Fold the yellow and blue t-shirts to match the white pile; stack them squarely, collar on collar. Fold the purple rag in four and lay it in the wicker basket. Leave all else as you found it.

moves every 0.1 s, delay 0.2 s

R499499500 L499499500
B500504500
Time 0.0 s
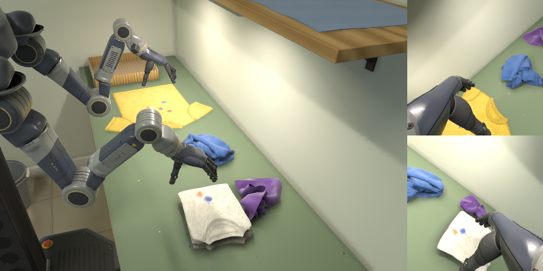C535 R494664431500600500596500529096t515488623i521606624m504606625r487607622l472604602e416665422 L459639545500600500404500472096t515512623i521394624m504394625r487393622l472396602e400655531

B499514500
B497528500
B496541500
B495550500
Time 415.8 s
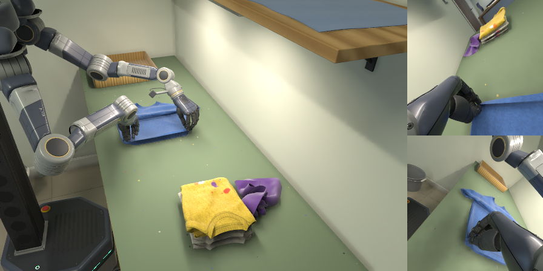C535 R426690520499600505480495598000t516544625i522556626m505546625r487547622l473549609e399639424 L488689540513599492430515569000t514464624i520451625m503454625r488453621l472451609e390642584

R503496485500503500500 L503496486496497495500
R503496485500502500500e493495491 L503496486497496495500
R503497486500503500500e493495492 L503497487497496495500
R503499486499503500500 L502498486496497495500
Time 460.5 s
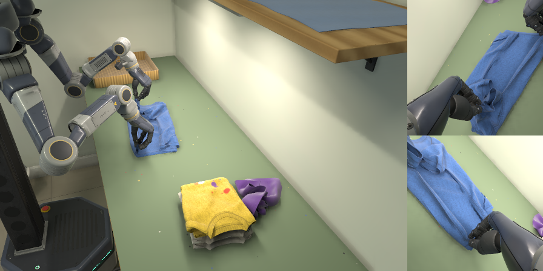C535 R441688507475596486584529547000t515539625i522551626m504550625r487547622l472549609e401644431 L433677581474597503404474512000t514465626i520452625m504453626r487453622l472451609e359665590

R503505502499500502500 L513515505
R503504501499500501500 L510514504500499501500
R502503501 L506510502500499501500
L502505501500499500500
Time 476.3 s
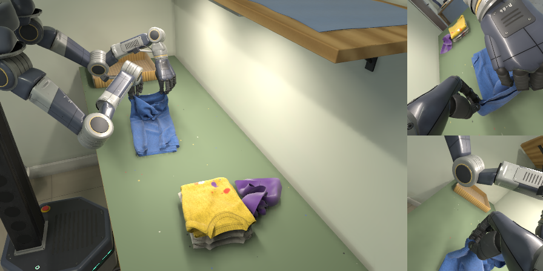C535 R425666568495597525480474594000t514534624i520548625m504546625r487547621l473549609e417643459 L457666579491598518457480588000t512458624i520448626m504442624r487450621l472448609e385642599

L499499500500500500500
L499499500
hold
hold
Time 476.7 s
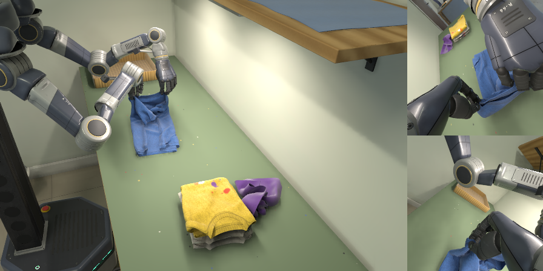C535 R425666567495597525480474594000t514534624i520548625m504546625r487547621l473549609e417643458 L458666578491598519457479588000t512458624i520448626m504442624r487450621l472448609e385642598

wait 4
B500499500
B500491500
B500477500
B500462500
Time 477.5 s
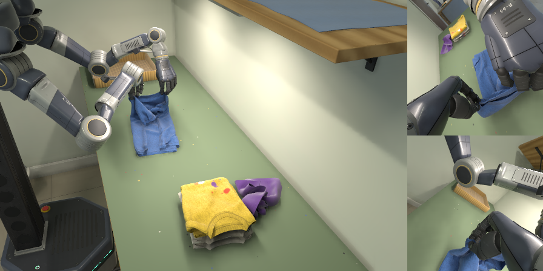C535 R425666566495597525480475595000t514534624i520548625m504546625r487547621l473549609e417643457 L458666577491598518457480588000t512458624i520448626m504442624r487450621l472448609e386642597

B500451500
B500446500
B500445500
B500450500
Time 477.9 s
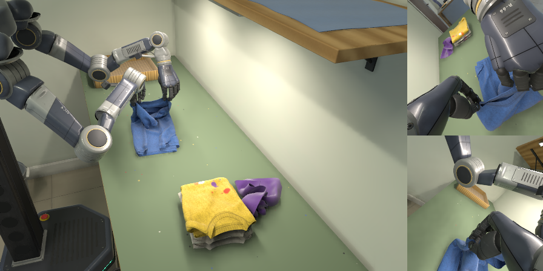C535 R431666546495597525480474594000t514534624i520548625m504546625r487547621l473549609e423643437 L464665557491598519457479588000t512458624i520448626m504442624r487450621l472448609e392641577

L498500503500500500500 B500459500
B500471500
B500486500
hold
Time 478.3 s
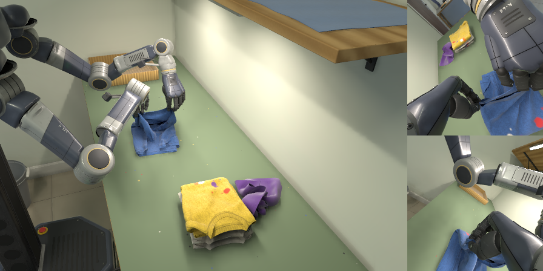C535 R437666527494596526480474594000t514534624i520548625m504546625r487547621l473549609e428643420 L469666538491598520457478588000t512458624i520448626m504442624r487450621l472448609e397642560

hold
B500500500
hold
hold
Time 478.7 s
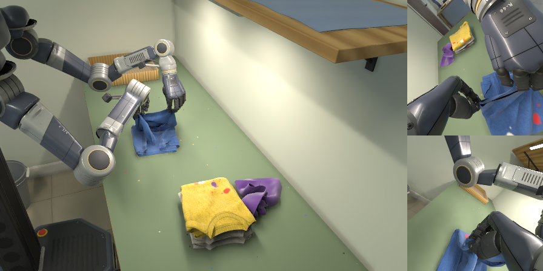C535 R436666528495597525480475595000t514534624i520548625m504546625r487547621l473549609e428643419 L469666540491598519457479588000t512458624i520448626m504442624r487450621l472448609e397642559

hold
hold
hold
R500502495502500500500 L500501495501499501500
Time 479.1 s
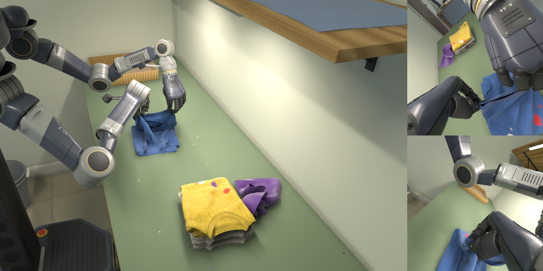C535 R437666527495597525480474594000t515534624i520548625m504546625r487547621l473549609e428643418 L469666538491598519457479588000t512458624i520448626m504442624r487450621l472448609e397641559

R502504488503500501500 L502504487503499501500
R503507481505500502500 L504507480505498502500
R504509477507500502500 L505509477505497503500
R504512477507500501500 L505511476505497503500
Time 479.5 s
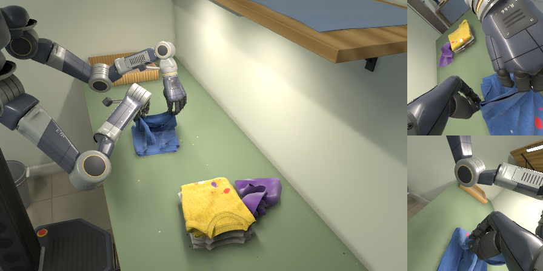C535 R438668523493595530480469593000t515534624i520548625m504546625r487547621l473549609e424647414 L471668534488597523456474586000t512458624i520448626m504442624r487450621l472448609e399641556

R503513478507500501500 L505513477506498502500
R503514479506500502500 L505514479505498502500
R504516480505500501500e480510491 L504515479504498502500
R504518481504500501500 L504517480504498502500
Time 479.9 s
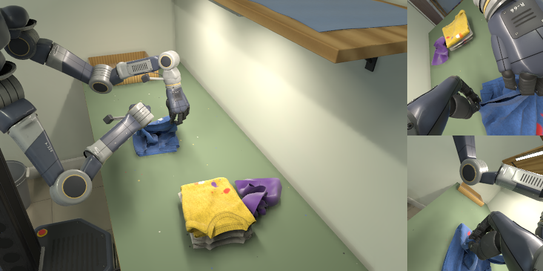C535 R440673513491591540481459589000t515534624i520548625m504546625r487547621l473549609e411656408 L473673524483594530454465582000t512458624i520448626m504442624r487450621l472448609e402639549

R503518482504500501500 L504517482504498502500
R501515486503499501500 L502515486503498501500
R501511491502499501500 L501511491502499501500
R500506496501500500500 L500506496
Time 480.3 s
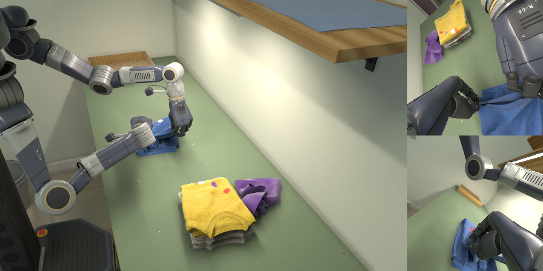C535 R441681506490588546482453586000t515534624i520548625m504546625r487547621l473549609e402660406 L475681516479591535453459578000t512458624i520448626m504442624r487450621l472448609e404637543

hold
hold
hold
hold
hold
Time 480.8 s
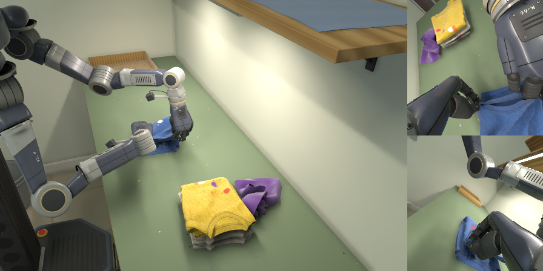C535 R442682505490588547482452586000t515534624i520548625m504546625r487547621l473549609e401660406 L475682515478591536453458578000t512458624i520448626m504442624r487450621l472448609e405637542

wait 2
R499500500 L499500499
R499502499501500500500 L500501497
R498504498 L502503495501499500500
R498504497501500500500 L502504493
R498504497502500501500 L502504493
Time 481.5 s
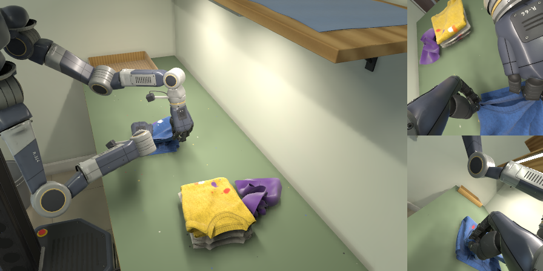C535 R442683504490587548482451585000t515534624i520548625m504546625r487547621l473549609e400661406 L476683514478591536453458577000t512458624i520448626m504442624r487450621l472448609e405636541

R499505498 L502504493501499500500
R499505498501500500500 L502504493
R499505497501500500500 L501505493
R499505497501500500500 L501505493501500500500
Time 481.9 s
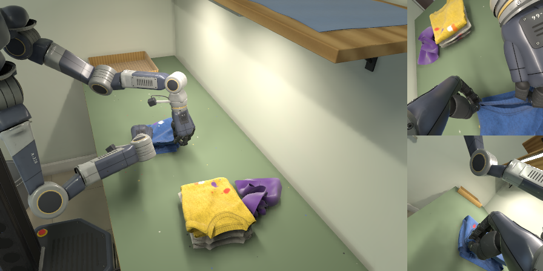C535 R441686503489586550482449584000t515534624i520548625m504546625r487547621l473549609e398662406 L477686510477590537452456576000t512458624i520448626m504442624r487450621l472448609e407634537

R499505498 L501504493
R499504498 L501503495
R499503498501500500500 L500503496500500500500
hold
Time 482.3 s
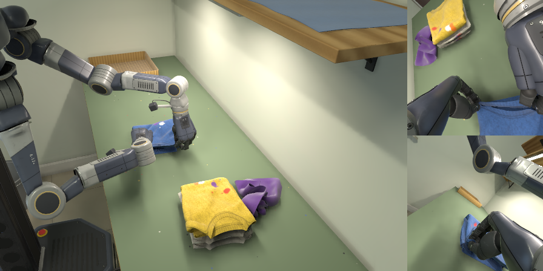C535 R441688502489585551482448583000t515534624i520548625m504546625r488547621l473549609e396663407 L478688507476589538452455576000t512458624i520448626m504442624r487450621l472448609e408633534

hold
hold
hold
hold
hold
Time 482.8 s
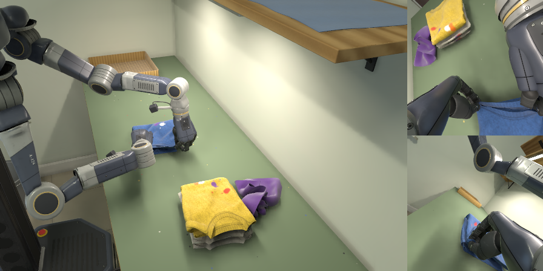C535 R442688502489585552482447583000t515534624i520548625m504546625r488547621l473549609e395663407 L478688507476589538452455576000t512458624i520448626m504442624r487450621l472448609e408632534

R499500501
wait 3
R499500498497500499500 L499501500499500499500
R499502496494500499500 L499502499498500499500
R500502495493500499500e509494493 L499503499497500499500
R500502495494500499500e509493493 L500503500497500498500
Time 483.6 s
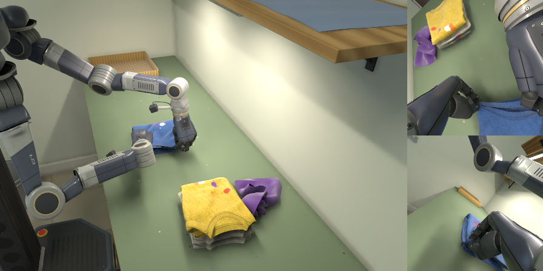C535 R442689501490586549482450585000t515534624i520548625m504546625r488547621l473549609e396663406 L478689506477590537452456576000t512458624i520448626m504442624r487450621l472448609e408633534

R499501497496500499500e505496497
hold
hold
hold
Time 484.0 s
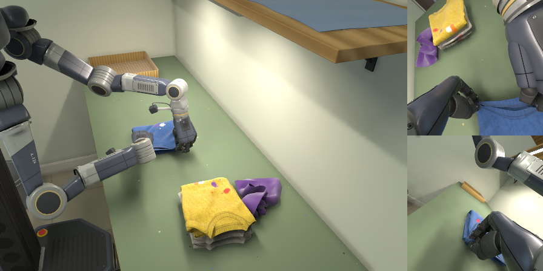C535 R442690499491590543482456588000t515534624i520548625m504546625r488547621l473549609e398661404 L479690506478591534451459577000t512458624i520448626m504442624r487450621l472448609e407634535

hold
Rt502514495i500492496m500498498r500502501l499502501 Lt504485494i500512495r500499500l500499500
Rt501507498i501501500m500506500r499508501l498507501 Lt503496498i500503499m500497501r500493501l500493501
R499500500t501498500i501515502m500516501r499517502l499512501 Lt503508500i500490501m500495502r501492500l500490500
Rt500495501i500517502m500516501r500512500l500514500 Lt502513501i499488500m500494502r500488500l501490500
Rt500492501i499516500m500514500r501510499l501509500 Lt502514501i500485500
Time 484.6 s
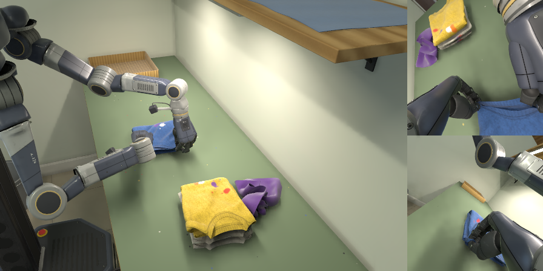C535 R442690499491590543481456588000t515535623i521550625m504550625r487551622l472553610e398661404 L479690506478591534451459577000t513458624i521447626m504440624r487447622l472445610e407634535

Rt500495501i500506499m500506500r501505499l501507499 Lt500508500i500494498r500493500l500494500
Rt500498500i500500499m500501500 Lt500502500i500499499
Li500502499l500497500
hold
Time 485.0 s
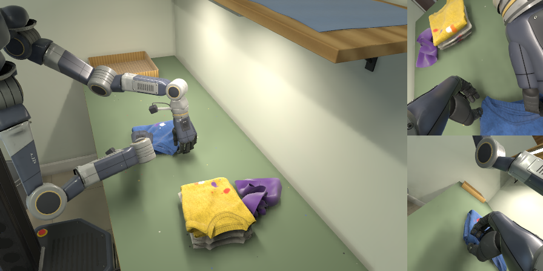C535 R442690499491590543481456588022t515529624i521566626m504565625r488564621l472566609e398661404 L479690506478591534451459577022t515471624i521434626m504436626r487436622l472435609e407634535

hold
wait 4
R499500498497500499500 L499500498498500499500
R500501496494500498500 L500500496496500498500
R501501493490500498500 L501500494495500497500
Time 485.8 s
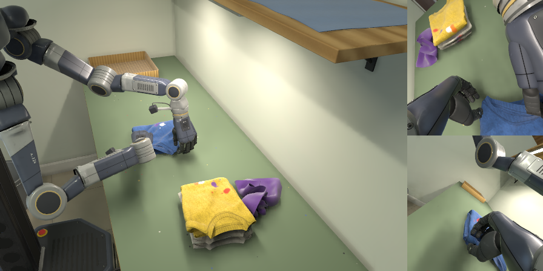C535 R442690499491591541481458589020t515529624i521564625m504564625r488565622l472567609e398661404 L479690506479592533451461578020t515471625i521435625m504436626r488435622l473433609e407635535

R502500491488500497500 L501501492494500496500
R502500490487500497500 L501500492493500495500
R502500490487500497500 L501499493493500495500
R502498491489500497500 L501497493493500496500
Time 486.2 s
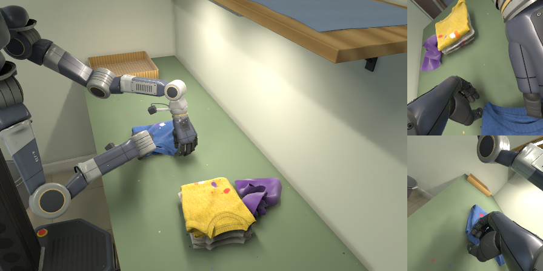C535 R443691494495597525480474595020t515529624i521564625m504564625r488565622l472567609e403657401 L480691502484596525449471581020t515471625i521435625m504436626r488435622l473433609e405638536

R502496491492501498500 L501495493494499496500
R502493491494501499500 L501492493495499496500
R501491491494501499500 L500490494495499497500
R501491494495500499500e510490495 L500491495496499498500
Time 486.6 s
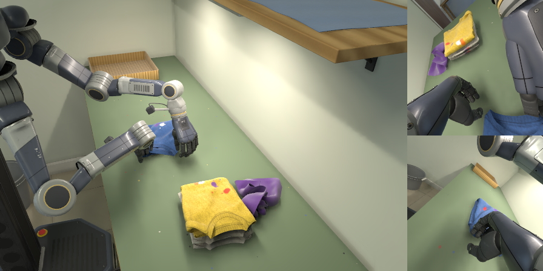C535 R445689489498599512480488597020t515529624i521564625m504564625r488565622l472567609e408653399 L481689498490598516447481583020t515471625i521435625m504436626r488435622l473433609e402641537

R500493496497500499500e508492496 L500492497497499498500
R500496498
hold
hold
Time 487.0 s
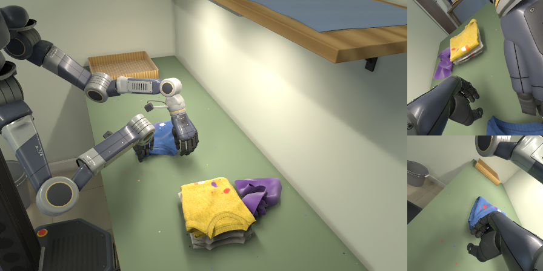C535 R446687487499600507481493598020t515529624i521564625m504564625r488565622l472567609e410650397 L482686496493599511446487583020t515471625i521435625m504436626r488435622l473433609e402642537

hold
R498490503499501500500t500493500i500507500m500507500r500507500l500507500 L497491504499500499500t500507500i500493500m500493500r500493500l500493500
R497481507498502500500 L496481508497499498500
R496473512496503499500 L495474514494498496500
R495469516495504499500 L493471519493498495500
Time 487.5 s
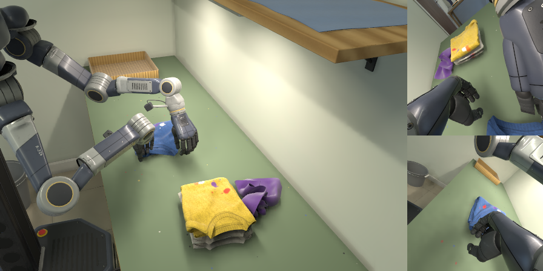C535 R445684488499600506482494598027t515526624i521568625m504567625r488569622l472571609e413649398 L482683497494599510445488583027t515474625i521432625m504432626r488432622l473430609e401643539

R494474519496504499500 L491474523494499496500
R494481521 L491481526495500498500
R494486524498500500500 L491486529497500499500
R494489527e521487521 L490488532499501499500
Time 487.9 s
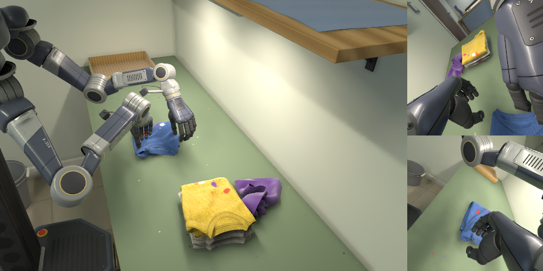C535 R444672495500600500487500599034t515522624i521571625m504571625r488572622l472574609e422643403 L479672506500600501443500582034t515477625i521428625m504429626r488428622l473427609e396647546

R492491530499499500500 L489491535499502499500
R492492531499499499500 L488493537
R492493532499499499500 L487494537499501500500e493501518
R492496532499499500500 L487495537499502500500
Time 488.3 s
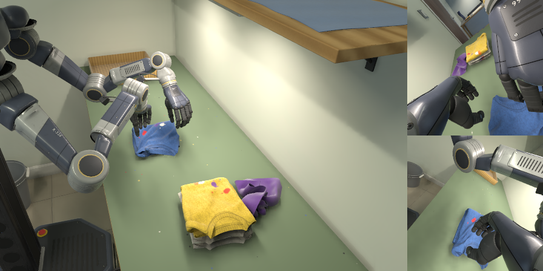C535 R441668507500600497486503599034t515522624i521571625m504571625r488572622l472574609e431638413 L475668520502600498444503583034t515477625i521428625m504429626r488428622l473427609e393649552

R493499532499498500500 L488499536499503500500
R493501530500498499500 L488501534499504500500
R493503529500498499500e507492527 L487503533499505500500
R493506529499497500500 L487506533499505499500
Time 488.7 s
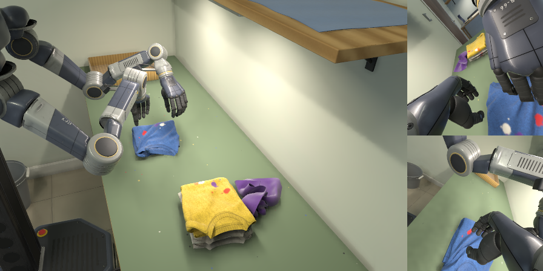C535 R438666522500600495483505598034t515522624i521571625m504571625r488572622l472574609e436635427 L470667537502600496447505585034t515477625i521428625m504429626r488428622l473427609e389650559

R493508530499497500500 L487509533499505499500
R493510529499497499500 L487510532499505500500
R495509523 L489509526500504500500
R496507516500499500500 L492507518500503500500
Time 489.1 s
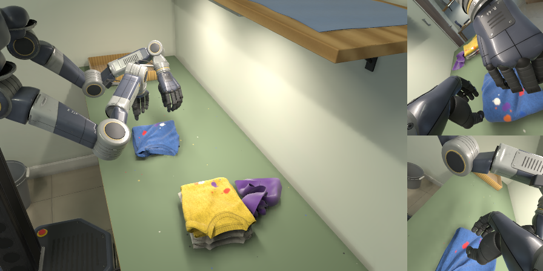C535 R436670535501600493479507598034t515522624i521571625m504571625r488572622l472574609e437632440 L465670552503600494454507589034t515477625i521428625m504429626r488428622l473427609e386650564

R497503507 L495503508500502500500
L498500501
hold
R500500499
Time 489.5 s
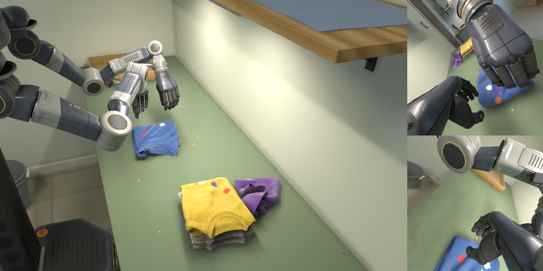C535 R434672541501600492478508597034t515522624i521571625m504571625r488572622l472574609e437632444 L462673559503600493458508590034t515477625i521428625m504429626r488428622l473427609e385650566

R500500499
hold
hold
R499499498 L500499498
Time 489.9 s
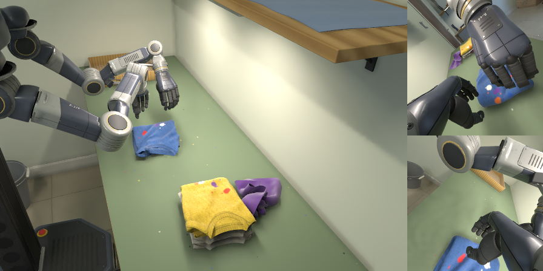C535 R435673541501600493478507597034t515522624i521571625m504571625r488572622l472574609e437632444 L462673559503600493458507590034t515477625i521428625m504429626r488428622l473427609e385650566

R500499497
L499499498
hold
hold
hold
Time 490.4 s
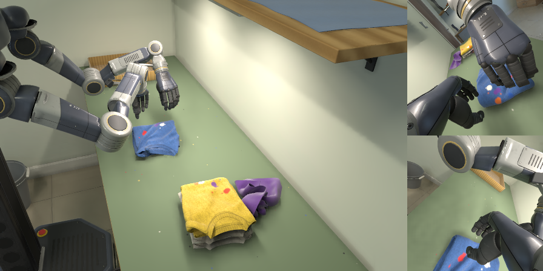C535 R435672541501600493478507597034t515522624i521571625m504571625r488572622l472574609e437632444 L462673558503600493458507590034t515477625i521428625m504429626r488428622l473427609e385650566

R499504501500499499500 L499504498t500501500i500499500m500499500r500499500l500499500
R498509503499498499500 L499509497499501500500
R498514505 L498514496499501499500l500499500
R498518506499498500500e497501508 L498517496499501499500
R498518505498497499500 L498518496499502499500
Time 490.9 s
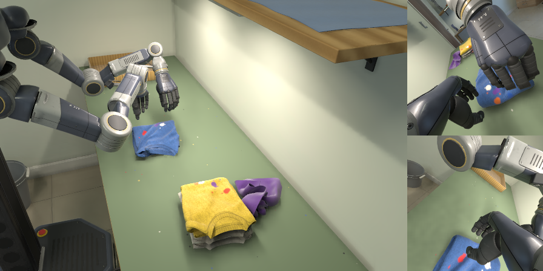C535 R435675542502600492476508597034t515522624i521571625m504571625r488572622l472574609e436633446 L462675558503600492459508591036t515478624i521428625m504428626r488427622l472426609e384651565

R498516504 L499517497499502499500
R498516502500498500500 L499516497
R499514500 L499513497500501500500
R499513499500499500500 L499513498
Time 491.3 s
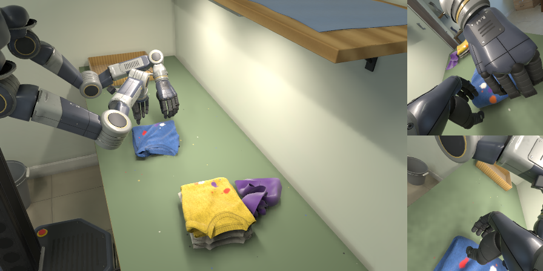C535 R434683544503599490473511596034t515522624i521571625m504571625r488572622l472574609e434634449 L462684557504599491461510591036t515478624i521427625m504428626r488427622l472426609e382653564

R499513499500499500500 L499513498
R499512500501499500500 L499512498
R499511500501499500500 L499511498501501500500
R499510499501499500500 L499510499
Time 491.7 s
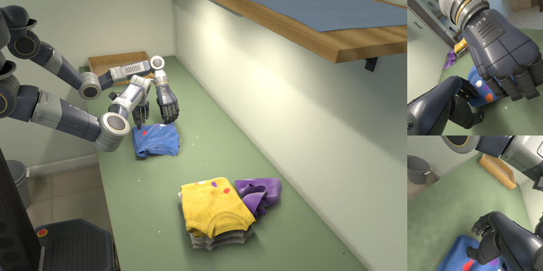C535 R434690544503599490471511595034t515522624i521571625m504571625r488572622l472574609e433637449 L462690556504599490461510592036t515478624i521427625m504428626r488427622l472426609e382654563

R500508499501499500500 L499509499
R500506499 L499506499
R499504499500499500500 L499504499
R499502499
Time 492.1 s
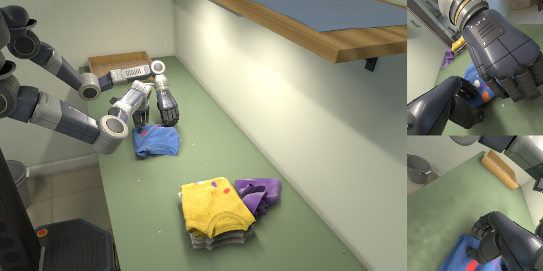C535 R434694544503600491470509595034t515522624i521571625m504571625r488572622l472574609e431639449 L462694556504600491462510592036t515478624i521428625m504428625r488427622l472426609e382654563

Lm500499500
hold
Li500500501
Rt500504500i500496500m500496500r500496500l500495500 L499503500501500501500t500495500i500503501m500503501r500504500l500504500
R500501499501500500500t500505500i500495500m500495500r500495500l500494500 L499502499i500504500m500504501r500505500l500505500
R500501498i500495500m500495500r500495500 L499502498t500495500i500506500r500505500l500505500
